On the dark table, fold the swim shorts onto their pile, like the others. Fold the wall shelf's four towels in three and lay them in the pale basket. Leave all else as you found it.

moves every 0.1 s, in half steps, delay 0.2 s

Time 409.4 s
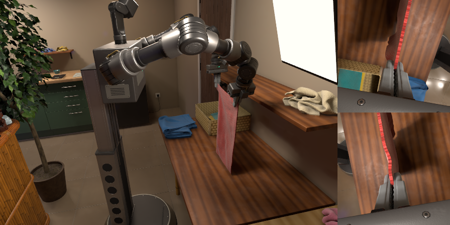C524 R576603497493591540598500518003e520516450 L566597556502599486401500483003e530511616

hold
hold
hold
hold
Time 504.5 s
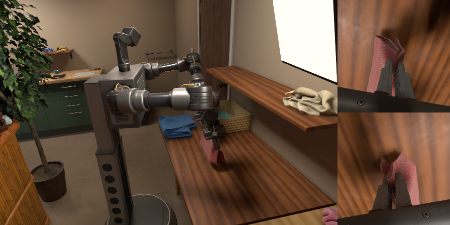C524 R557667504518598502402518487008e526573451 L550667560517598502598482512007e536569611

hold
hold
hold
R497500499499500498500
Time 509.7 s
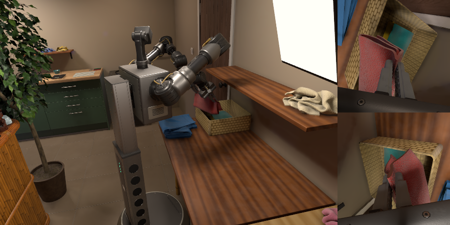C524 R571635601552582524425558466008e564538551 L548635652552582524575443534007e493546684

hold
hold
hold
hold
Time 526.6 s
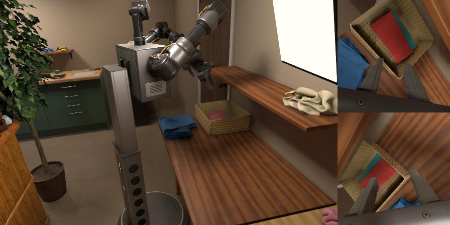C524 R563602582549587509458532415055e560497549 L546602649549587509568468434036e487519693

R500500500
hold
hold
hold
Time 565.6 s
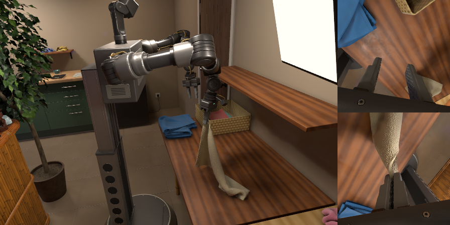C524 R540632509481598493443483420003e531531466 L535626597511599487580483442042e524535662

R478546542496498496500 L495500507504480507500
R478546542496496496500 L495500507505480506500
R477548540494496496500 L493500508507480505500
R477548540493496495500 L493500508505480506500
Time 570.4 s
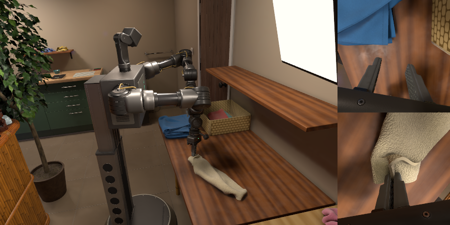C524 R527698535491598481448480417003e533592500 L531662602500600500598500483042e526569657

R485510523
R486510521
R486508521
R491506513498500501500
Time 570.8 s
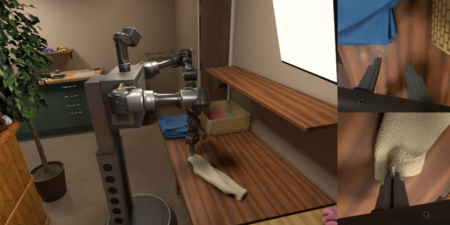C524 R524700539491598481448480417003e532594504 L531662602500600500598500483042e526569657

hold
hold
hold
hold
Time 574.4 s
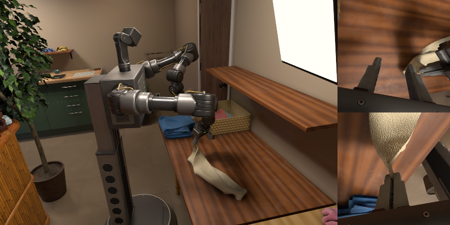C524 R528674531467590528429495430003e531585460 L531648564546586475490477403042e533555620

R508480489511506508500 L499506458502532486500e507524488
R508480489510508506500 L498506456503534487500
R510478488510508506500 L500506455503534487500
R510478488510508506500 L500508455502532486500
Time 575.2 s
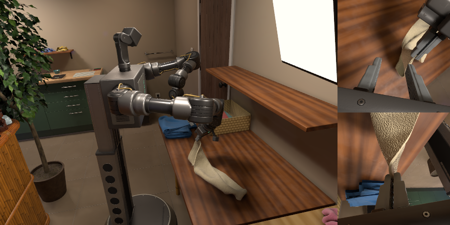C524 R532666527463582543423498436003e526585448 L531651546546578457445487418042e536568617

R510480488512508505500e487494473 L498516452504534485500
R512480488512506505500e487494478 L498516452502534486500
R512482488510506506500e491504478 L497516454501532488500
R507488492e494508487 L498512470501520493500
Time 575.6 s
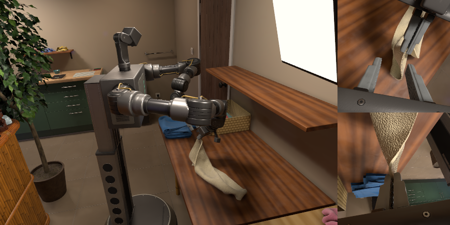C524 R534661525462577551420500441003e524584443 L531654536542575449426496433042e537578618

R503492496504502503500e497500490 L500502487500510496500
Re500498496
hold
hold
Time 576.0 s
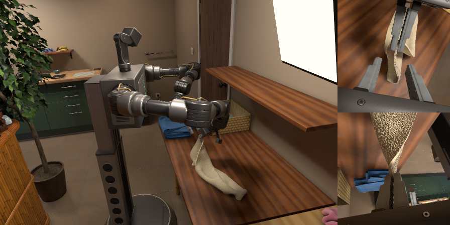C524 R536659523461574555418500442003e522584440 L531656531539573444418500443042e538586620

hold
hold
R499500503 L498502501
hold
R499500503
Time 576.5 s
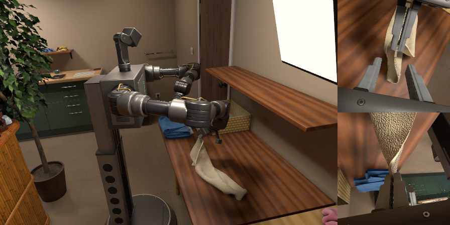C524 R536659523461574555418500442003e522584439 L531656531539573444418500443042e537586621

hold
hold
hold
L505510491
L511522481
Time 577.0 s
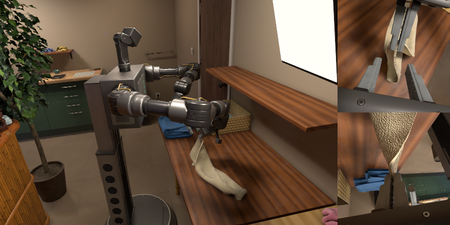C524 R536659523461574555418500442003e522585440 L530656531539573444418500443042e537587621

L515530477
L517530476500500500497
L517530476500500500497
L515530477
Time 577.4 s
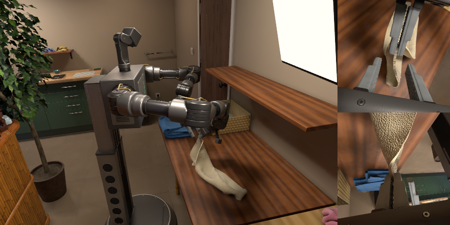C524 R536659523461574555418500442003e522585440 L533660528539573444418500443042e537591619

L515530477
L514528479
L508518485
hold
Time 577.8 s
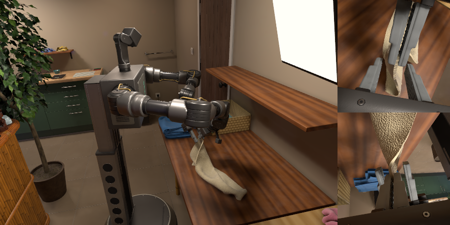C524 R536659523461574555418500442003e522585440 L536666523539573444418500443039e537598618

hold
hold
hold
hold
L501498502
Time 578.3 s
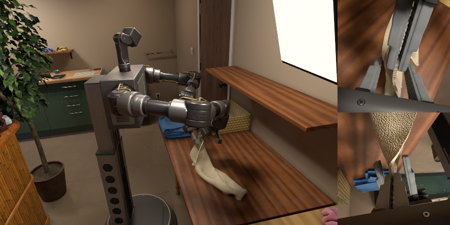C524 R536659523461574555418500442003e522585440 L537668521539573444418500443039e536601617

hold
L500498500
hold
hold
L500500500500500500492
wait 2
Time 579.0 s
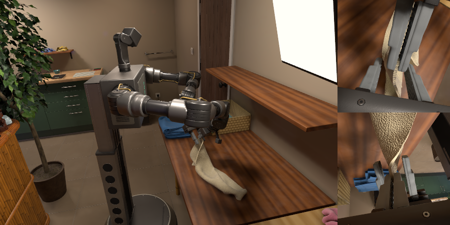C524 R536659523461574555418500442003e522585440 L537668522539573444418500443039e536600617

hold
L500500500500500500493
hold
hold
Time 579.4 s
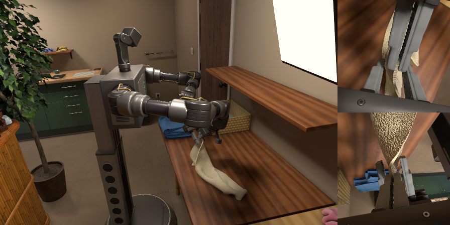C524 R536659523461574555418500442003e522585440 L537668522539573444418500443031e536600617

hold
L500500500500500500492
hold
hold
hold
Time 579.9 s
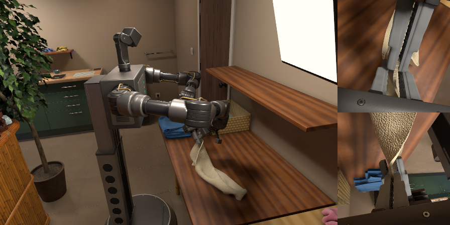C524 R536659523461574555418500442003e522585440 L537668521539573444418500443016e536600617

L498498501500500500493
hold
hold
L500500500
hold
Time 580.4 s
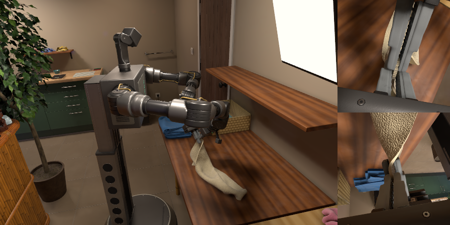C524 R536659523461574555418500442003e522585440 L537668522539573444418500443008e536600617

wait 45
L500500500500500500495
hold
hold
hold
hold
hold
hold
hold
hold
hold
hold
hold
R500500500500500500515
hold
hold
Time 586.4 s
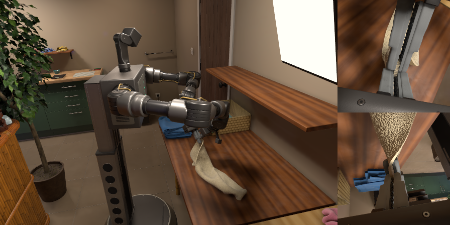C524 R536659523461574555418500442003e523585440 L537668522539573444418500443004e536600617

hold
hold
hold
R500498500500500500507
R503494496
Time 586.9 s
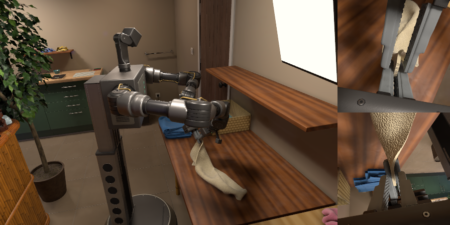C524 R536660523461574555418500442018e523585440 L537668522539573444418500443004e536600617

R506486490500500500504
R513474482
R520462472500500500504
R525452465
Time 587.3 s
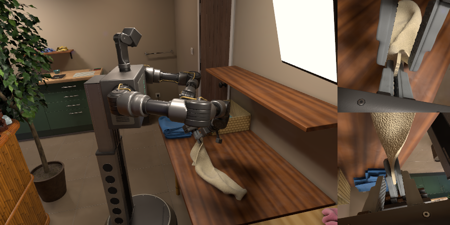C524 R536658523461574555418500442029e522584439 L537668522539573444418500443004e536600617

R521458470
R512476483
hold
R500500500
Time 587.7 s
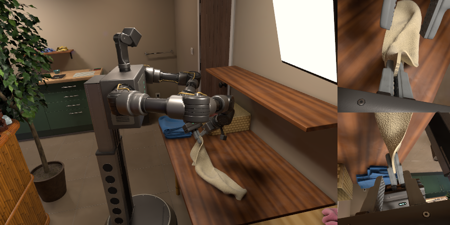C524 R541650517461574555418500442033e521578437 L537668521539573444418500443004e536600617

hold
R500498500
R498492501e500490500 L500492500e499488498
R498480501e500478500 L500480500e499476498
R498466501e500464500 L498466501e500462500
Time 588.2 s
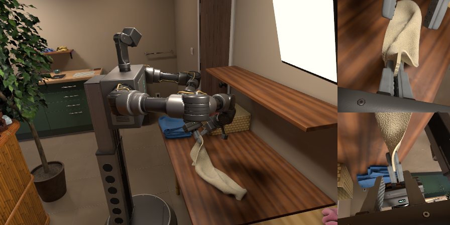C524 R541649516461574555418500442033e521577437 L537668522539573444418500443004e536600617

R500456500e500456500 L498454501e500454500
R500444500e499450498 L498444501e501446497
R500448500e499452498 L500448500e501448497
R500454500e499456498 L500452500e502454499
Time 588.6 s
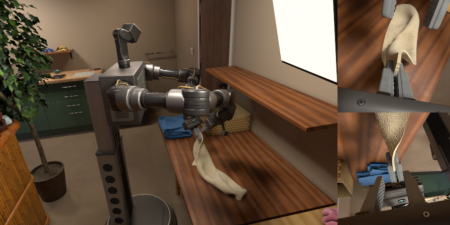C524 R541643516461574555418500442033e521571437 L537662522539573444418500443004e536594617

R500464500e500462500 L500462500e500462500
R500462500e500462500 L500462500e500462500
R498460501e500462500 L500462500e500462500
R498458501e500460500 L498458501e500460500
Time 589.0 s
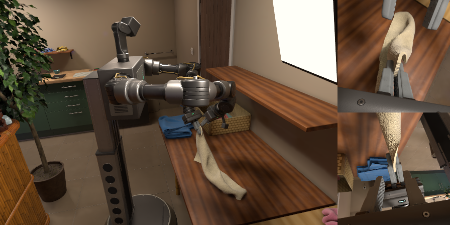C524 R541634516461574555418500442033e520562437 L537652522539573444418500443004e537584617

R498460501e500460500 L498460501e500462500
R500462500e500462500 L500462500e500462500
R500464500e500464500 L500464500e500464500
R500464500e500464500 L500462500e500462500
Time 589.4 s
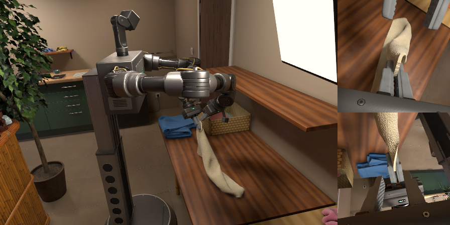C524 R541625516461574555418500442033e520554437 L537644522539573444418500443004e537576617

R500464500e500462500 L500462500e500462500
R500462500e500462500 L498462501e500464500
R500466500e500466500 L498466501e499468503
R500472500e503468501 L500472500e499472503
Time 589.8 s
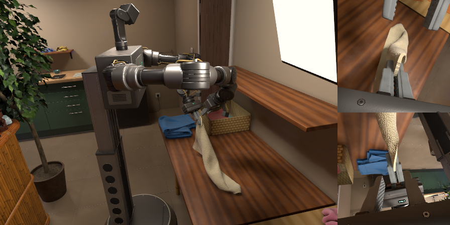C524 R541618516461574555418500442033e520546437 L537637522539573444418500443004e537569617

R500484500e503478501 Le498482501
L500496500
hold
hold
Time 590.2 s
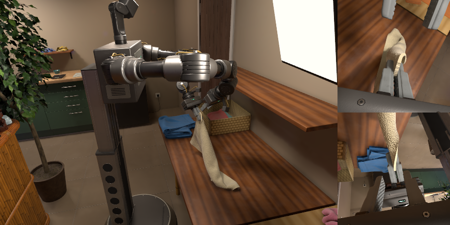C524 R541613516461574555418500442033e521540437 L537631521539573444418500443004e536563617

hold
R498498501
hold
hold
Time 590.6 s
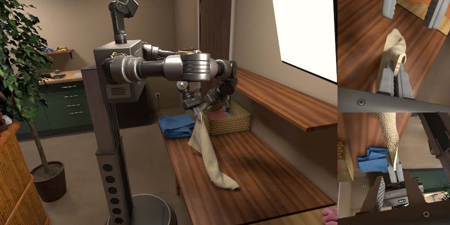C524 R541613516461574555418500442033e521540437 L537631521539573444418500443004e536563617

hold
hold
hold
hold
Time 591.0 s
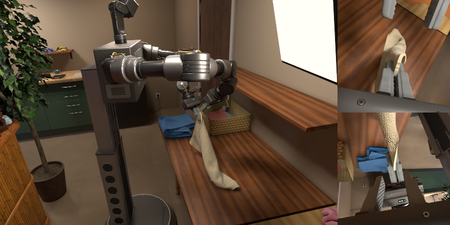C524 R541613516461574555418500442033e521540437 L537631522539573444418500443004e536563617

hold
hold
hold
hold
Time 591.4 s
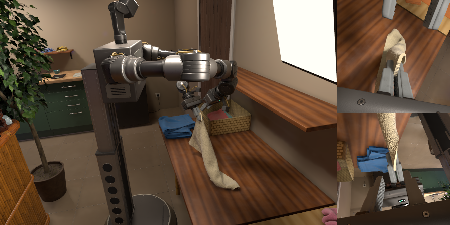C524 R541613516461574555418500442033e521540437 L537631521539573444418500443004e536563617

hold
R499500489505494488500 L503484501500496500500
R500502478513488478500 L507470501499492498500
R501502470517486471500 L509460500501492497500
R498502470518484473500 L508462498503492496500
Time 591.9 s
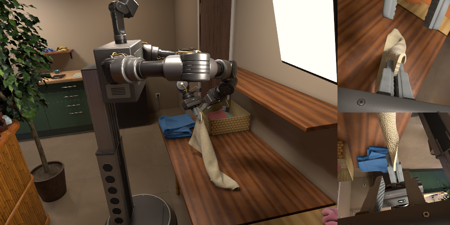C524 R541613515462574555419502441033e520540436 L537630522539573444418500442004e537562616

R499502471518484473500 L508462498503492496500
R500502473518484473500 L510464502501490497500
R501502475517484471500 L511464504501490497500
R502502477517484471500 L508462503501492497500
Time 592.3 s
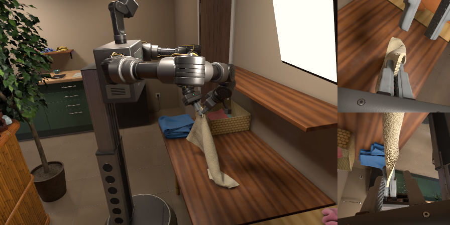C524 R541613510470574561429525434033e514541428 L539623521544573447422502438004e537555612

R499502476518486473500 L508464503501492497500
R499502476518486473503 L508464503501490497500
R500500478518484473500 L509464500501490497500
R498500479517484471500 L509464500501492497500
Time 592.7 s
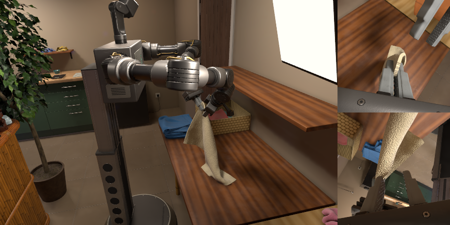C524 R541614505477571566443545432033e508543420 L541616522548572450426503433004e537547609

R497502481517484471500 L511466504501492497500
R496502484518484473500 L509466505501492497500
R497502486518484473500 L509466505503490496500e492454479
R497500486518486473500 L510466502503490496500e488440475
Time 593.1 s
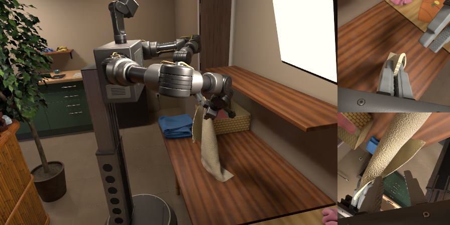C524 R541614500483567573461563433036e502545414 L543609522552572453430505429004e537539605

R496500487518486473500 L510466502501490497500e484432477
R494502487518484473500 L507468501501492497500e484440481
R496500491517484471500 L508466503501492497500e482440482
R496500496517484471500 L509468505501492497500e479440481
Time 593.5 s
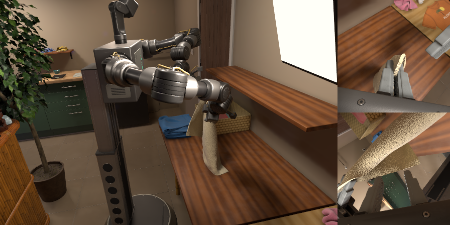C524 R540614497486560579481576438036e497548410 L545602523556571458434507425004e534529601

R495500498517486471500 L510466506501492497500e480450483
R495502498517486471500 L509468505503492496500e484462486
R495502498514490469500 L509468505501490497500e482462487
R495504498508496467500 L509470505501490497500e479456484
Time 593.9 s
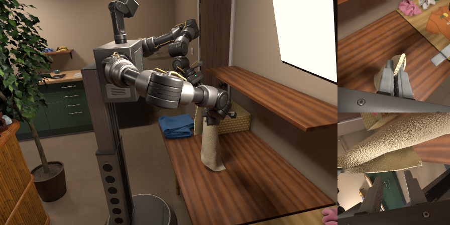C524 R540615496489553584503585447036e494550407 L546596524560570461439509421003e531518597

R496502500507500465500 L508470507501490497500e478454487
R496500500507500465500 L506468508503490496500e479456488
R496502500506500463500 L506470513501490497500e480466492
R496502500506500463500 L507470514501492497500e480468496
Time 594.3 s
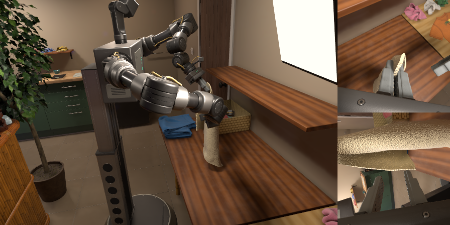C524 R539615496496548587525585454036e489552404 L548590524563569466444510418003e527509595

R496502502507498465500 L507472514501492497500e476460496
R498502501507498465503 L508470516503492496500e470452493
R496502502507500465500 L506472517501490497500e472458494
R496502500507500465500 L504470518501490497500
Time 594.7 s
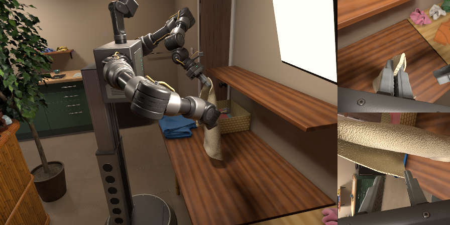C524 R538616496507544590546578458036e483555401 L550584527567568470449512415003e523502594

R494502501507500465500 L505472520501490497500
R496502500506500463500 L507472523503490496500
R496502502506500463500 L508472525501490497500e477466503
R496500502506498463500 L505472524501490497500e467456501
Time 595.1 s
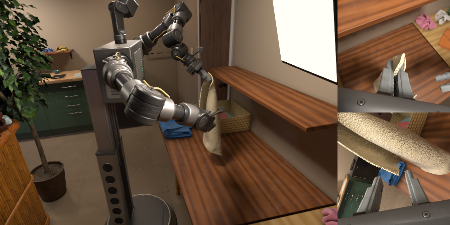C524 R537616496516537592564567462039e479558400 L551578530570567475455514412003e518495594

R494500501507498465500 L503472525501490497500e470460502
R492502502507500465500 L503472523503492496500e479472506
R495502503507500465500 L504472527503492496500e485478510
R495502503507500465500 L505474529501490497500e483480511
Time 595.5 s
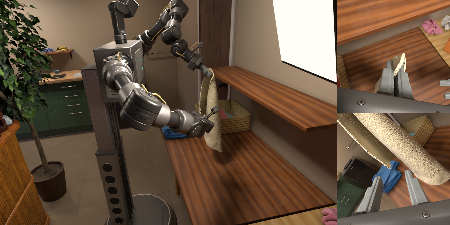C524 R536616496524528593579550465039e476561399 L552573535572566480461515409003e513488594

R495500503507498465500 L505476529501490497500e474472506
R493502504506498463500 L505476529501490497500e466464503
R491500504506500463500 L503474530501490497500e469468504
R491500504509500464500 L502474530501490497500e478476511
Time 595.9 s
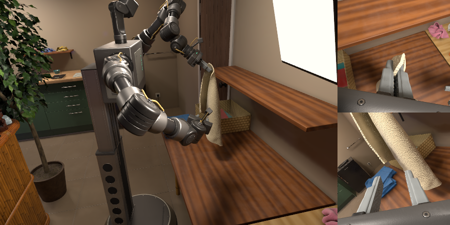C524 R535617496529517594589531467039e474565398 L553567540575565485467517407003e509484596

R491502504509500464500 L503474530501492497500e484482512
R494502505505498466500 L505478529501492497500
R496502504503500479500 L505486520501494497500
R498500501503500492500
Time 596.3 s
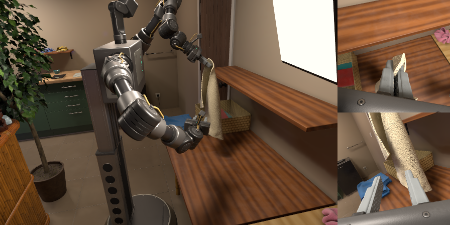C524 R534617497531504595595509469039e474569400 L554562546577564490473518405003e505478598

hold
hold
hold
hold
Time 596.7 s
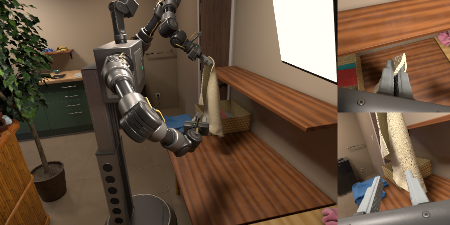C524 R533617497531499595595500469039e475571400 L554561549577563493476518405003e503477599

hold
hold
hold
hold
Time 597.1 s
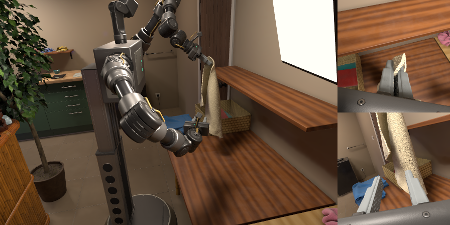C524 R533617497531499595595500469039e475571400 L554561548577563493476518405003e503477599

hold
hold
hold
hold
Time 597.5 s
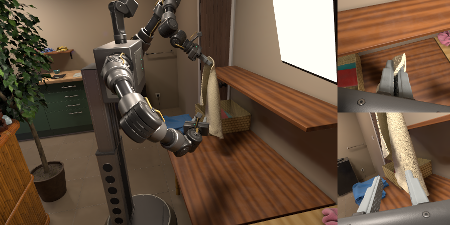C524 R533617497531499595595501469039e475571400 L554561548577563493476518405003e503477599

hold
hold
hold
hold
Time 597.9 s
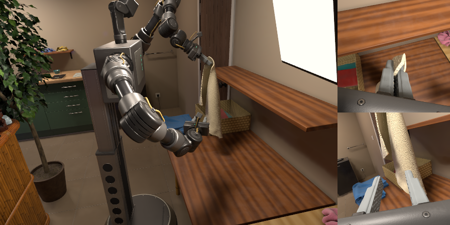C524 R533617497531499595595501469039e475571400 L554561548577563493476518405003e503477599

hold
hold
hold
hold
